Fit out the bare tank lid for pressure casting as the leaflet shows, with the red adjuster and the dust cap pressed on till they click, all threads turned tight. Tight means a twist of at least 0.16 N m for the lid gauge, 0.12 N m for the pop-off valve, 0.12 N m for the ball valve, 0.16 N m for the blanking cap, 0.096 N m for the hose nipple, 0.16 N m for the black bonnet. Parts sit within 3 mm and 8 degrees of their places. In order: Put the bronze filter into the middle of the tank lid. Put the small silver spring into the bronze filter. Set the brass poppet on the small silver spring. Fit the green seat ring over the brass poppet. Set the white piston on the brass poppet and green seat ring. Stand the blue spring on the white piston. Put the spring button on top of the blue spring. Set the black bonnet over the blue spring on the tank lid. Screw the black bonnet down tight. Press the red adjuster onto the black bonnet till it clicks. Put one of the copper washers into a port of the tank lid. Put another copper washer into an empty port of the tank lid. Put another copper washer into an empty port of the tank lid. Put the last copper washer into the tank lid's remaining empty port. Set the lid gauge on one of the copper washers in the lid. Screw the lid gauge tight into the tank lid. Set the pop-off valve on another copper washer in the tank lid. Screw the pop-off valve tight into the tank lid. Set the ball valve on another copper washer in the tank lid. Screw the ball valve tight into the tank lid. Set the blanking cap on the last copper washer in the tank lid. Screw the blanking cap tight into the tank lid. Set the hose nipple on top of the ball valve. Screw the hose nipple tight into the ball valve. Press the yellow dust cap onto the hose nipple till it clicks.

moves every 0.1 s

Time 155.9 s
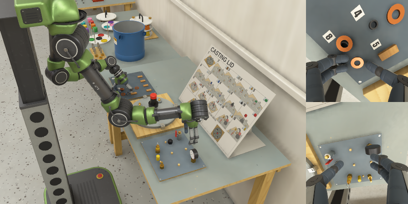C538 R549766516500600500529500404064t500459645i512540647m488540646e468717505 L453796649505600498594495467036t500527629i512474631m488474631e370727599

R519518462500489500500 Li500499500
R511513477
hold
R500501497499499499500
R499499500
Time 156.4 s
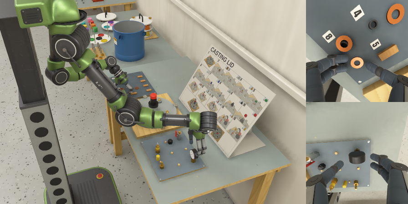C538 R554771506500600501538501408064t500459645i512540647m488540646e475713501 L453796649505600498594495467036t500527629i512473631m488474631e370727599

hold
Lt500496500i500504500m500504500
Lt500495500i500505500m500505500
Lt500495500i500505500m500505500
L499501500500500500500t500495500i500505500m500505500
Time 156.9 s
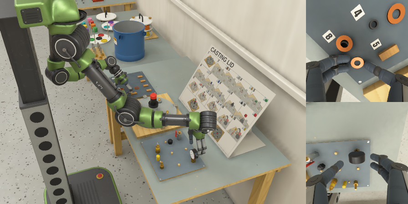C538 R554771506500600500539500408064t500459645i512540647m488540646e475713501 L453796649505600498594495467028t500523629i512478630m488478630e370727599

Lt500495500i500505500m500505500
L499500500t500495500i500505500m500505500
Lt500495500i500505500m500505500
Lt500495500i500505500m500505500
Lt500495500i500502500m500499500
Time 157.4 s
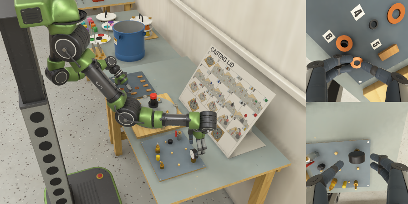C538 R554771506500600500539500408064t500459645i512540647m488540646e475713501 L453796649505600498594495467016t500516629i512484631m488483631e370727599

Lt500499499m500501499
Lt500498498i500502498m500503498
Lt500497498i500503498m500504498
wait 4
R499499502
hold
hold
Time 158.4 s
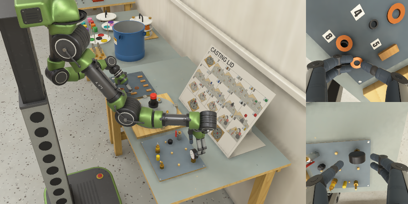C538 R554771506500600500539500408064t500459645i512540647m488540646e475713501 L453796649505600498594495467016t500516629i512483631m488483630e370727599

hold
R498499500
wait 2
L499495500
L500489499500501500500
L503478495500505500500
